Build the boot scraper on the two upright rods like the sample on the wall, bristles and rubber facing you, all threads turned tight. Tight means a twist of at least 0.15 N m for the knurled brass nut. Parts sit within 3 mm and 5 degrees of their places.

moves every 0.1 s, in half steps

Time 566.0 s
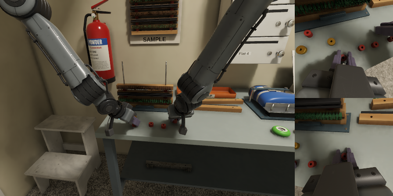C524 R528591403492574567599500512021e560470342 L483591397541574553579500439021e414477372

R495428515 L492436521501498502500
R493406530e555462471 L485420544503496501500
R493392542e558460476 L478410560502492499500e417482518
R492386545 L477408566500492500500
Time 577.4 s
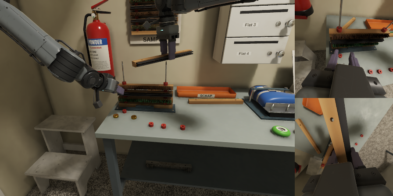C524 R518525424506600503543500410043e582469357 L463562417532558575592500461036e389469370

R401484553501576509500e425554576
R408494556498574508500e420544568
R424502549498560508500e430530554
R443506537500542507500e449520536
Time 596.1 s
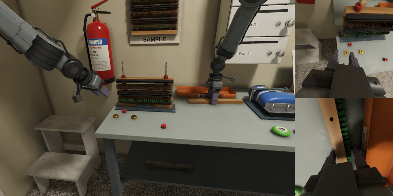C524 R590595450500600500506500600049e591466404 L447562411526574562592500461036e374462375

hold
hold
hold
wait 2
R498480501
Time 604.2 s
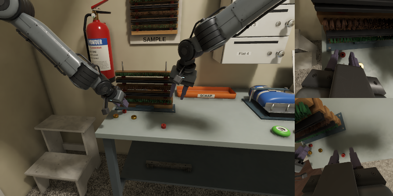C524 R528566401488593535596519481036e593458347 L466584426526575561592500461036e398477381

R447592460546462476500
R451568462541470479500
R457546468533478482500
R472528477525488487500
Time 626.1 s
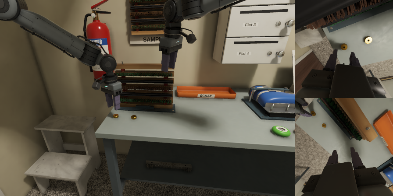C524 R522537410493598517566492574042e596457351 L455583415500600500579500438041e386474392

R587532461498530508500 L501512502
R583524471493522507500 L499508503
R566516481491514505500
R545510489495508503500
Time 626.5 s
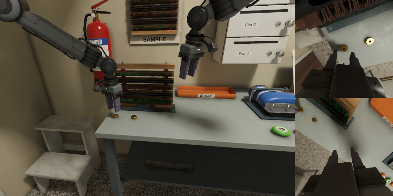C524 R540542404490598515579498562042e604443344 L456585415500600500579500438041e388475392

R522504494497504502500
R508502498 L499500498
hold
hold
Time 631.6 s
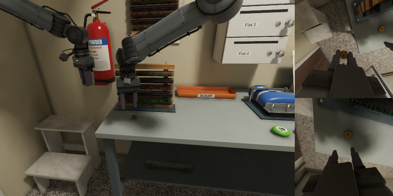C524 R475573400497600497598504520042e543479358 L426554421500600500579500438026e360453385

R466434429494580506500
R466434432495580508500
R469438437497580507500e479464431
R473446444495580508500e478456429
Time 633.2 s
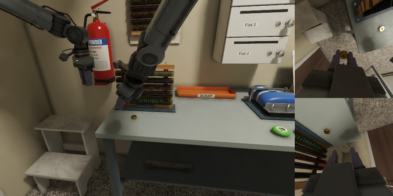C524 R472567392458580542446515417042e532455321 L426554421500600500579500438026e360453385

R527556563517552539500
R527554563519546540500
R524544558519534535500
R519534547516524526500
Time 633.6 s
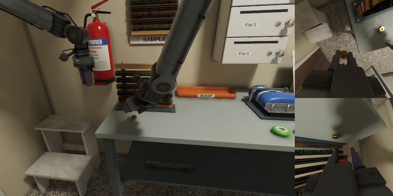C524 R478578405456560567418505443042e530466335 L427554421500600500579500438026e360453385

R514524531513516518500
R508516521510510513500
R506510513506504506500
R504506507504502502500
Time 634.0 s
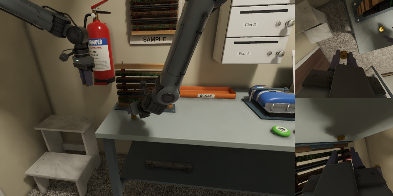C524 R480582410457550575413500450042e530472345 L427554421500600500579500438026e360453385

R501502502
hold
hold
hold
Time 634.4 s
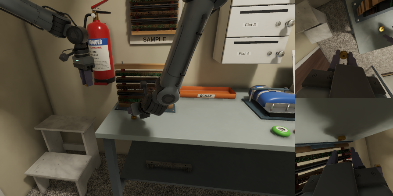C524 R480583411457550575413500451042e530473346 L427554421500600500579500438026e360453385

R494484490494494494500
R486464478490488487500
R474444457485476479500e506444414
R464430445481466469500e510432409
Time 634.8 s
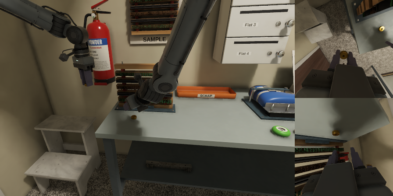C524 R476573404454562564421505439042e531465334 L427554421500600500579500438026e360453385

R462424441482456462500
R466426444485450460500
R473436451489444460500
R477448458492440463500
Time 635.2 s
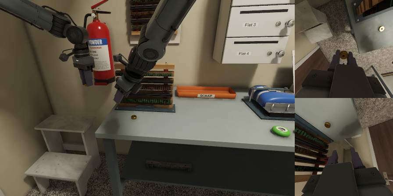C524 R469558392456581538455517413042e533452319 L427554421500600500579500438026e360453385

R484460465495436465500
R490470471499432468500e525510506
R495480477499430472500e529526517
R502488485501428474500e527536528
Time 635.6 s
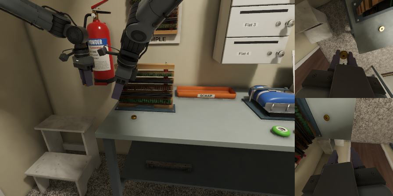C524 R467552386462591516508520402042e538453320 L427554421500600500579500438026e360453385

R505494490502428476500e527544540
R506500494503426477500
R508506498504424479500
R509510504506424482500
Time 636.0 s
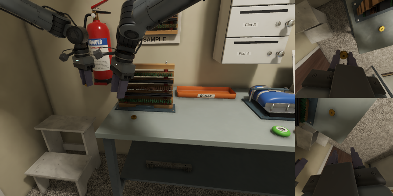C524 R469552385474597500563517424042e544464330 L426554421500600500579500438026e360453385

R510514508508424486500
R512520512509422488500
R512522516507420489500
R512524520506420491500
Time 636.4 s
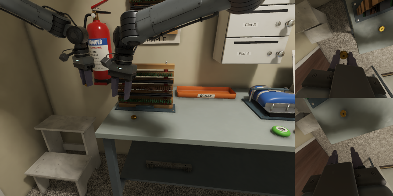C524 R471557388485599494596513474042e551475348 L427554421500600500579500438026e360453385

R510528524506420494500
R511532526504420495500
R512534528505422497500
R512534530505420497500
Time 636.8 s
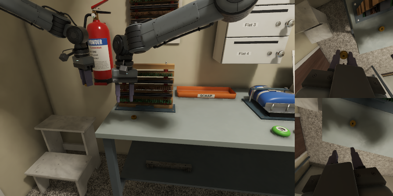C524 R474564394494599492593509535042e554479360 L427554421500600500579500438026e360453385

R512536530503420498500
R511536533504420500500
R513536532504420500500
R513536532504420500500
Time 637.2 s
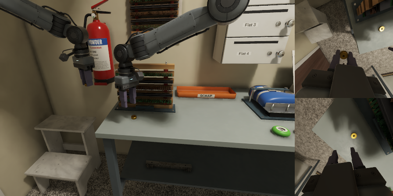C524 R477572401500600494556505583042e554481372 L427554421500600500579500438026e360453385

R511536533505420501500
R513536532505422501500
R513536532504422502500
R512534530504426502500
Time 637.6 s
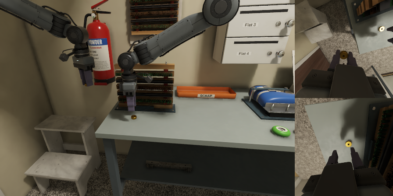C524 R479580408501600498498502600042e554482385 L427554421500600500579500438026e360453385

R508528525504438502500
R507522519502454503500
R505514511499470503500
R502508508500480500500
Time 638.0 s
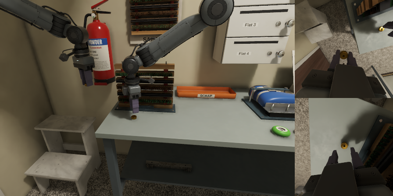C524 R481584412500600500467501594042e554482393 L427554421500600500579500438026e360453385

R500506504500488500500
R499504503501494502500
hold
hold
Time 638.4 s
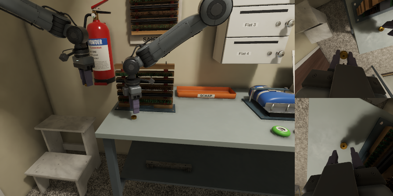C524 R481585412500600500462500593042e554481395 L427554421500600500579500438026e360453385

hold
R497514499
R496528498
R495534499
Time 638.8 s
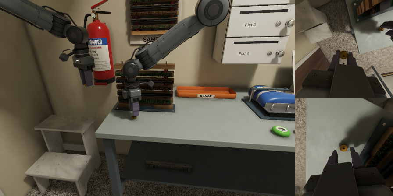C524 R480589412500600500463500593042e552482396 L426554421500600500579500438026e360453385

R495534499
R495528499
R497522499
R500512500
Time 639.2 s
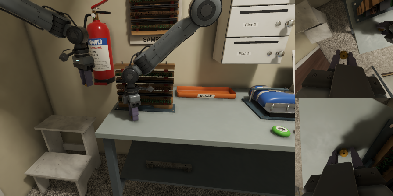C524 R479595412500600500463500593042e547482396 L427554421500600500579500438026e360453385

hold
hold
R500500500500500500470
hold
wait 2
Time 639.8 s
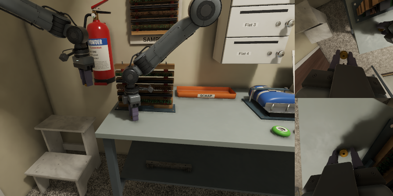C524 R479595412500600500463500593035e546482397 L427554421500600500579500438026e360453385

hold
hold
hold
hold
R500480500
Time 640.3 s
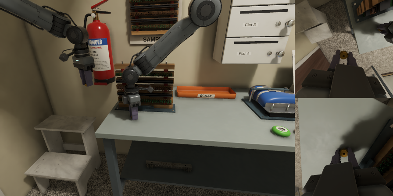C524 R479595412500600500463500593026e546482397 L426554421500600500579500438026e360453385

R502458499
R514434501502502499500
R525414503503506498500 L504500500500498500500
R533402504505508497500 L521500499503486501500
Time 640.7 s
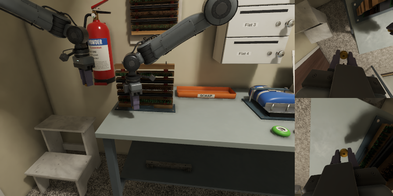C524 R483578412500600502465498594026e558481394 L427554421500600501580500440026e360453385

R538396505505508497500 L539498499505474501500
R543394505504506495500 L567494499508458502500
R545394508504506495500 L586488499510442501500
R546394510 L594474501510432501500
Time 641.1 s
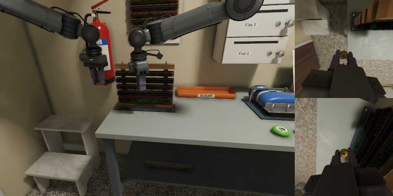C524 R492555414503600505469496595026e571478385 L443552421498600506596504473026e367460383

R545394512502500496500 L588458502510428501500
R549400522500496496500 L575434508507426500500
R554406535499494498500 L558414514505428497500
R560418545496496500500 L545408528499428494500
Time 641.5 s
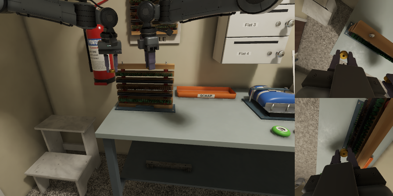C524 R503533419503600505466496594026e571476364 L458536423495599509596503528026e374467401

R567428555496496500500 L539412549496428493500
R566440558497496502500 L532424565493430493500
R561452559497494502500 L525440576494438494500
R549468550495496503500 L518462564494452494500
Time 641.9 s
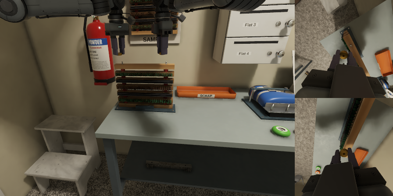C524 R517521432501600501463499593026e549475348 L465521438498600501571501571026e385474401

R534482536497498502500 L511480549497468495500
R520496521498498501500 L506498529498482497500
R512508512 L504508514499492498500
R505512504 L500512504500496500500
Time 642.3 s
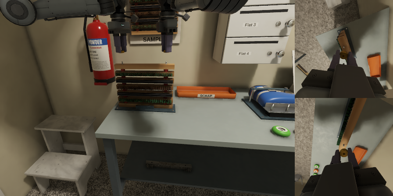C524 R521521436500600500462500593026e541476350 L466521443500600499561501579026e391477400

R500508500 L498508501
L500504500
R499502498
hold
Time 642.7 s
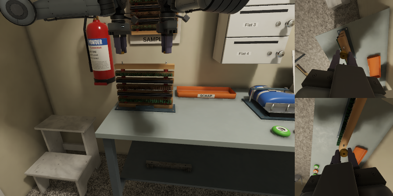C524 R521521436500600500462500593026e541476350 L466522443500600500561500579026e391477400

hold
hold
R500518500 L498516501
R500534500 L497534499
R500538500 L499540498
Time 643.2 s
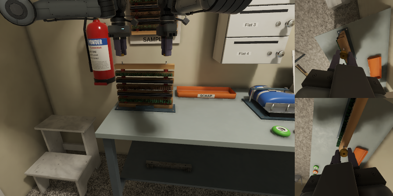C524 R521525436500600500462500593026e544476350 L466525443500600499561500579026e392477397

R500534500 L500534500
R500526500 L501526502
R500518500 L500520500
R500510500 L499510498
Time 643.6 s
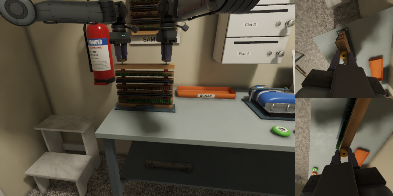C524 R521531436500600500463500593026e547476351 L466531443500600499561500579026e395478393

hold
hold
hold
R500504500 L500504500
R500506500 L500508500
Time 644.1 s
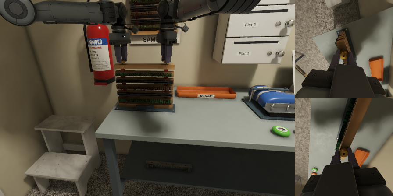C524 R521532436500600500463500593026e548476351 L466532443500600500561500579026e395478393

R500506500 L500506500
R500506500500508500500 L500504500500508500500
R500504500500546500500 L500504500500546500500
R500504500500588500500 L500504500500588500500
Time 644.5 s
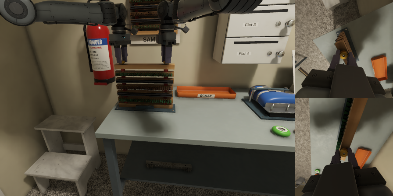C524 R521533436500600500476500597026e549476351 L466533443500600500572500569026e396478391

R500504500500606500500 L500504500500608500500
R500504500500610500500 L500504500500610500500
R500504500500612500500 L500504500500610500500
R500504500500612500500 L500504500500610500500
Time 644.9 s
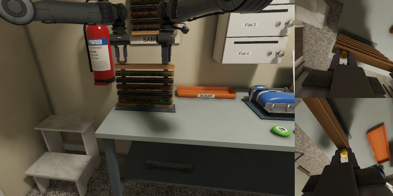C524 R521533436500600500555500584026e556476352 L466533443500600500600500495026e398478386

R500504500500612500500 L500504500500612500500
R500504500500610500500 L500504500500612500500
R501504502500610500500 L500504500500612500500
R501504502500612500500 L500504500500612500500
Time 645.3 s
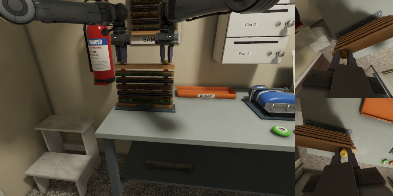C524 R521533436500600500599500516026e561476354 L466533443500600500563500423026e401477381

R501504502500612500500 L500504500500610500500
R501504502500610500500 L500504500500610500500
R501504502500610500500 L500504500500612500500
R501504502501612497500 L500504500500612500500
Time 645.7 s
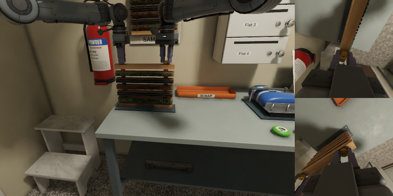C524 R521533436499600500578500438025e565476358 L466533443500600500485500401026e405477377

R501504502499612498500 L500504500500610500500
R501504502500610500500 L500504500500610500500
R503504501502612499500 L500504500500612500500
R503504501502612499500 L500504500500612500500
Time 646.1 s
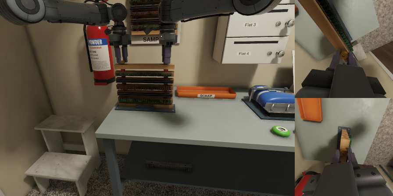C524 R521533436500600500506500400025e569477364 L466533443500600500417500445026e411478374

R503504501500612500500 L500504500500610500500
R503504501500610500500 L500504500500610500500
R502504499499612498500 L500504500500612500500
R502504499499612498500 L500504500500612500500
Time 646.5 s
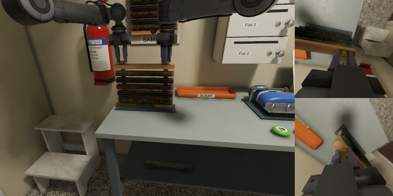C524 R521533436500600500430500428025e572477370 L466533443500600500403500524026e419478373

R502504499500612500500 L500504500500612500500
R502504499500604500500 L500504500500604500500
R502504499499564498500 L500504500500564500500
R502504499499522498500 L500504500500524500500
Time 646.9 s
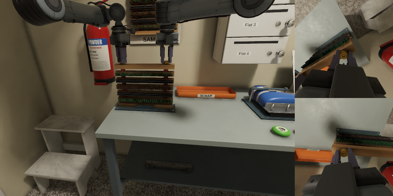C524 R521533436500600500401500489025e574477376 L466533443500600500440500580026e426478372

hold
R502504499500502500500
hold
hold
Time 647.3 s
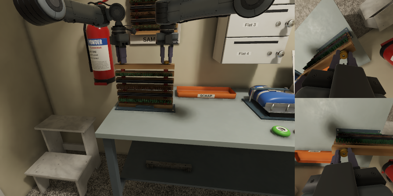C524 R521533436500600500400500491025e574477376 L466533443500600500442500582026e426478372

R500500500 L500500500
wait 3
R500500500500500500510 L500500500500500500510
L500500500500500500509
hold
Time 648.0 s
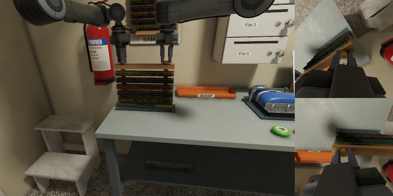C524 R521533436500600500400500491025e574477376 L466533443500600500442500582026e426478372

hold
hold
hold
R500500500500498500500 L500500500500496500500
